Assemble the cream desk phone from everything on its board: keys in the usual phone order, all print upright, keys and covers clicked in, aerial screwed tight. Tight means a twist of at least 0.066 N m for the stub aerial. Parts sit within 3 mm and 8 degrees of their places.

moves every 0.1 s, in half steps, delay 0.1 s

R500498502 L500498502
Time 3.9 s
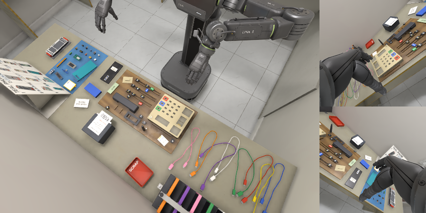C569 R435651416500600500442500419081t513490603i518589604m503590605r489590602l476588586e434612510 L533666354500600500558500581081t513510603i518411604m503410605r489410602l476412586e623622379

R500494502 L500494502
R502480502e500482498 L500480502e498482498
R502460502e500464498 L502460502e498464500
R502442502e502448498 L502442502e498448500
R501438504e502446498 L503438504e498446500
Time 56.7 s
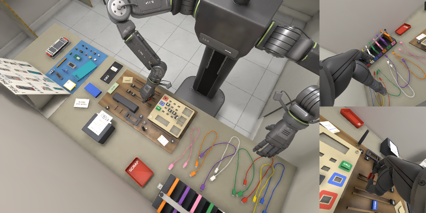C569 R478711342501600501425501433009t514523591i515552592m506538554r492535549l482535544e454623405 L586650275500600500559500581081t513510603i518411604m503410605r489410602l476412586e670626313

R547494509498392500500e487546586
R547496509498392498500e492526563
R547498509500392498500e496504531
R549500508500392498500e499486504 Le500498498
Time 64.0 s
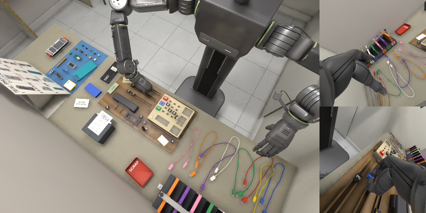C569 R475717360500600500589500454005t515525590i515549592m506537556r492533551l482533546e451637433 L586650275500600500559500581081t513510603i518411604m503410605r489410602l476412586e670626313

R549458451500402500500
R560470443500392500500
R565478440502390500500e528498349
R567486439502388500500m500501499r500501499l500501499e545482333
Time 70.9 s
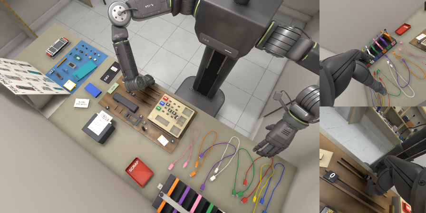C569 R475719368500600500558500582014t514521590i514558592m506536562r492534556l482533550e454628403 L586650275500600500559500581081t513510603i518411604m503410605r489410602l476412586e670626313

R500520502t500503500i500497500
Rt500505500i500495500
R500504502i500495500
Ri501495500
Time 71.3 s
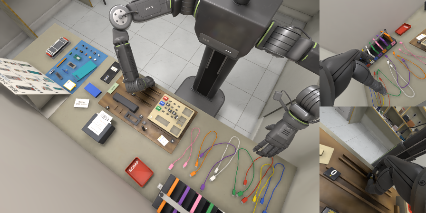C569 R475723368500600500558500582010t514523590i514555592m506536562r492534556l482533550e454630402 L586650275500600500559500581081t513510603i518411604m503410605r489410602l476412586e670626313

Ri501495500
Rt500501500i501495500
Rt500499500i500499499
Rt500502498i500497497m500500499r500500498l500500498
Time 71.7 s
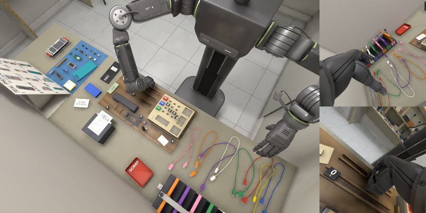C569 R475723368500600500558500582005t514525591i515550593m506536562r492534556l482533550e455631402 L586650275500600500559500581081t513510603i518411604m503410605r489410602l476412586e670626313

R500498502m500500497l501500498
R500494502t501505498i501496498r500500497e500492500
R500486502t501504499i501496499m500500497l501500498e498490500
R500476502500506500500m500500497r500500498e498484509
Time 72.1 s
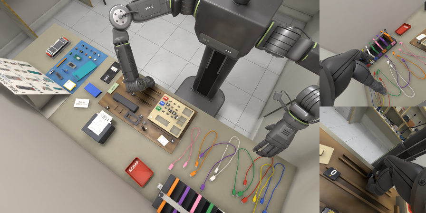C569 R475722368500600500558500582005t515526590i515550591m506536559r492534553l483533548e455630402 L586650275500600500559500581081t513510603i518411604m503410605r489410602l476412586e670626313

R502468500500514500500r500500498l500500498e497480513
R503462495500534500500i500495498m500500497r500500498l500500498e493482524
R508460488500556500500e490486533
R514460477500580498500t500505498m500501498r500501498l500501499e488488543
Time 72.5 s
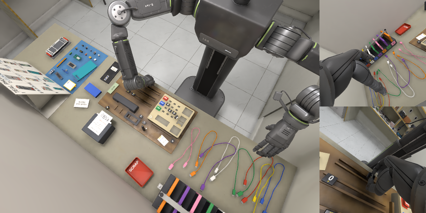C569 R475717368500600500567500574005t515526590i515550592m506537556r492534551l482533546e454627404 L586650275500600500559500581081t513510603i518411604m503410605r489410602l476412586e670626313

R520464467500596498500e488496549
R526468458500606498500e486518560
R529472451500608500500e485530566
R528478449498610500500i501495498r499501499l500501499e491530563
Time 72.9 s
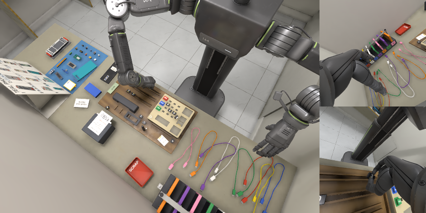C569 R478712363500600500593500537005t515526590i515550592m506537554r492535549l482534545e452627411 L586650275500600500559500581081t513510603i518411604m503410605r489410602l476412586e670626313

R528482447498612500500
R530486447498612498500
R531490445498612498500
R531494445498612498500e497494517
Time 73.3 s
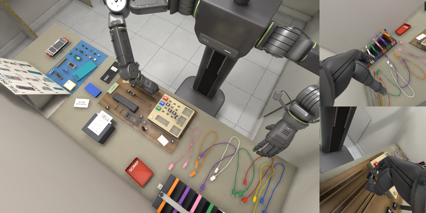C569 R483709353499600501594501467005t515526590i515550592m506538554r491536548l482535544e451630421 L586650275500600500559500581081t513510603i518411604m503410605r489410602l476412586e670627313

R531496445498610500500e500492500
R530496449496600499500
R532496455496588499500
R534494456495584497500
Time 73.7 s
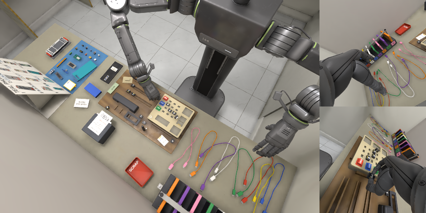C569 R487709344499600502558502419005t515526590i515550592m506538554r491536548l482535544e451628422 L586650275500600500559500581081t513510603i518411604m503410605r489410602l476412586e670626313

R534496454498590498500
R532496446496602499500
R529496443494610501500
R529498441494612501500e525570415
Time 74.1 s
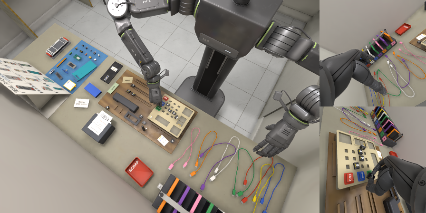C569 R492709337500600503518503402005t515526590i515550592m506538554r491536548l482535544e451633417 L586650275500600500559500581081t513510603i518411604m503410605r489410602l476412586e670626313

R528504447494604501500e533560403
R526510456496590501500e538548405
R519518474498566500500e534536426
R510518488498544502500e524518448
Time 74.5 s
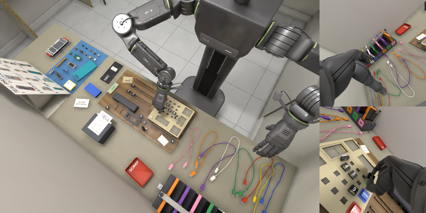C569 R497710327501600500455501411005t515526590i515550592m506538554r491536548l482535544e455644403 L586650275500600500559500581081t513510603i518411604m503410605r489410602l476412586e670626313

R504514497
hold
R500502502500502500500
hold
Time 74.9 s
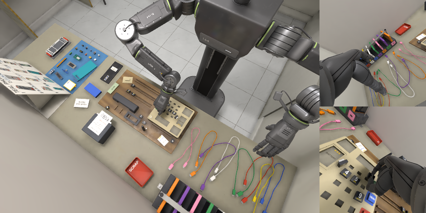C569 R497712326500600500443500418005t515526590i515550592m506538554r491536548l482535544e458646397 L586650275500600500559500581081t513510603i518411604m503410605r489410602l476412586e670626313

hold
R500508502500502500500
R498516502e503500493
R498520502e504494489
R498516502e502488489
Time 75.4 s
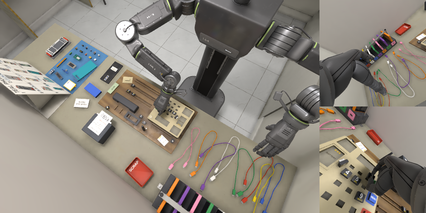C569 R498713326500600500443500418005t515526590i515550592m506538554r491536548l482535544e459646396 L586650275500600500559500581081t513510603i518411604m503410605r489410602l476412586e670626313

R498510502
Rt500503499i500496498
R500502502t500501500i500499500
Rt500499500i500501500
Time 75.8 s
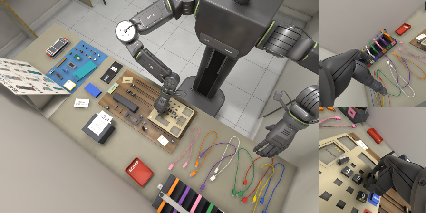C569 R497715326500600500443500418005t515526590i515550592m506538554r491536548l482535544e459645395 L586650275500600500559500581081t513510603i518411604m503410605r489410602l476412586e670626313

Ri500502500
Rt500498500i500502500
Rt500497500i500503500
Rt500496500i500503500
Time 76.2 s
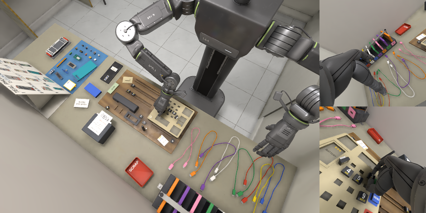C569 R497715326500600500443500418008t514524590i515552592m506538554r491536548l482535544e459645395 L586650275500600500559500581081t513510603i518411604m503410605r489410602l476412586e670626313

Rt500499500i499504499m500499503r500500501l500500501
R499498504m500500505l500500503
R499492504m500500505r501497503l500499503
R497486505t500499500i500503500m500500505r500498504l500500503
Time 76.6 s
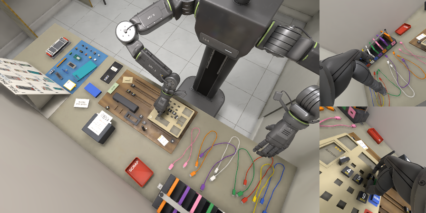C569 R497716326500600500443500418012t514522590i514556592m506537557r491535549l482535545e459645395 L586650275500600500559500581081t513510603i518411604m503410605r489410602l476412586e670626313

R490478512i500502500l501498503
R477476525r500500502
R451482549r500500502l500499502
R425490573l500500501e463476597
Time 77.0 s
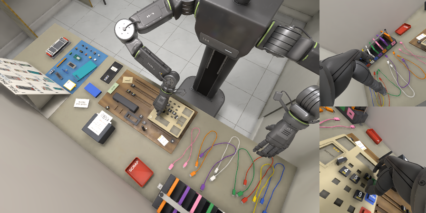C569 R496713327500600500443500418014t514521590i514558591m506537562r492533553l482533549e458644397 L586650275500600500559500581081t513510603i518411604m503410605r489410602l476412586e670626313

R401496594e461470628
R390498608r500501501
R383498616
R383498616
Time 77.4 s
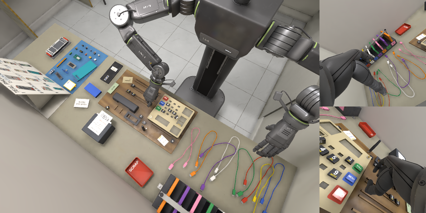C569 R484712338500600500443500418014t514521590i514558591m506537562r492533555l482533550e452639416 L586650275500600500559500581081t513510603i518411604m503410605r489410602l476412586e670626314

R386498613
R393500606
R408504590
R429508570
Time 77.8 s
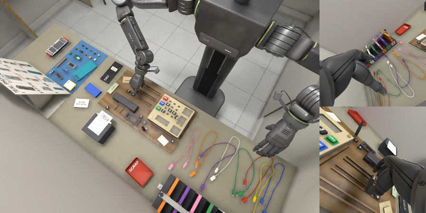C569 R465711357500600500443500418014t514521590i514558591m506537562r492534555l482533550e453636444 L586650275500600500559500581081t513510603i518411604m503410605r489410602l476412586e670626313

R450512547
R472514530
R485510517
hold
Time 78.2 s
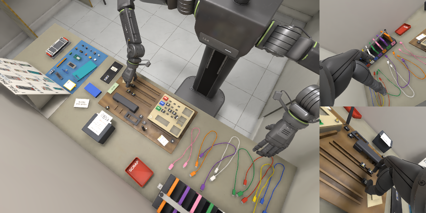C569 R453713369500600500443500418014t514521590i514558591m506537562r492534555l482533550e456635455 L586650275500600500559500581081t513510603i518411604m503410605r489410602l476412586e670626313

hold
R500500502500498500500
hold
hold
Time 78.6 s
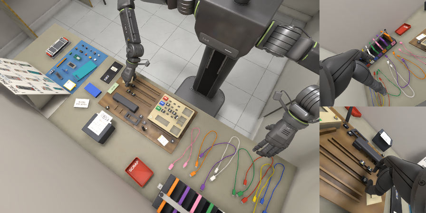C569 R452714370500600500443500418014t514521590i514558591m506537562r492534555l482533550e457635456 L586650275500600500559500581081t513510603i518411604m503410605r489410602l476412586e670626313

hold
R502518500500502500500
R502534498
R502544498e490510469
R502540500e490504473
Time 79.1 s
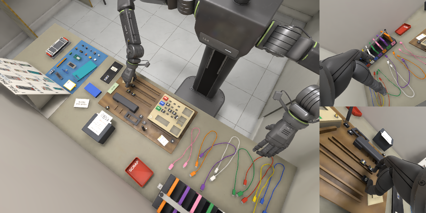C569 R452716370500600500443500418014t514521590i514558591m506537562r492534555l482533550e456636454 L586650275500600500559500581081t513510603i518411604m503410605r489410602l476412586e670626313

R502528502e494504481
R502518502t500503500i500497500
Rt500505500i500495500
R500504502
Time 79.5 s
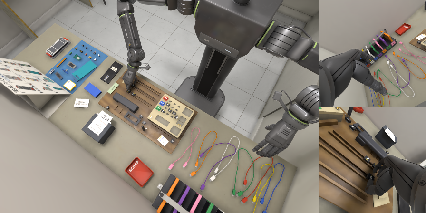C569 R452722369500600500443500418013t514521590i514557591m506537562r492534555l482533550e455636451 L586650275500600500559500581081t513510603i518411604m503410605r489410602l476412586e670626313

Ri500495500
Ri500495500
Rt500501500i500495500
Rt500498500i500499500
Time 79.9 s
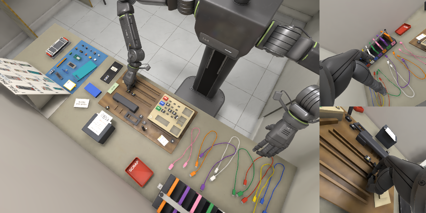C569 R452723369500600500443500418006t514526590i515551592m506537562r492534555l482533550e455637451 L586650275500600500559500581081t513510603i518411604m503410605r489410602l476412586e670626313

Rt500501499i500498499
Rt501503498i501497498m500500497r500500497l501500498
R500494502
R502486502t501504498i501496498
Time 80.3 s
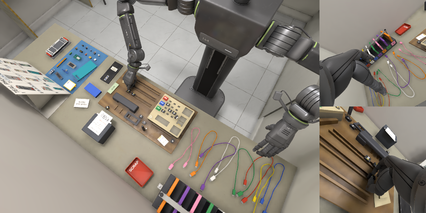C569 R452723369500600500443500418006t514525590i515550592m506537561r492534555l482533549e455637451 L586650275500600500559500581081t513510603i518411604m503410605r489410602l476412586e670626313

R502474502500496500500t500504499m500500497r500500498l500500498
R504464499500486500500r500500498
R513456495500466500500m500500497r500500498l500500498
R526452488500442500500m500500497r500500498l500500498
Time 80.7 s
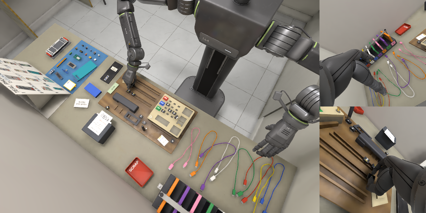C569 R453719369500600500445500417005t515526590i516550591m506537557r492534552l482533547e456636453 L586650275500600500559500581081t513510603i518411604m503410605r489410602l476412586e670626313

R545452479500418500500
R559456470500402500500
R572464463498394500500
R577474460498390498500r500501499l500501499
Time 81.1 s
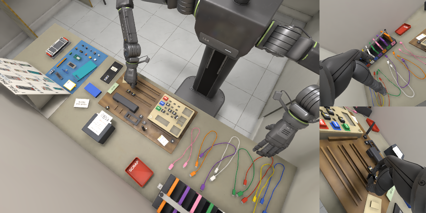C569 R459712367500600501482501402005t515526590i516550591m506537554r492534550l482533545e456633455 L586650275500600500559500581081t513510603i518411604m503410605r489410602l476412586e670626313

R581480457498388498500
R583486456498388498500
R585490456498388498500
R585496458500386498500
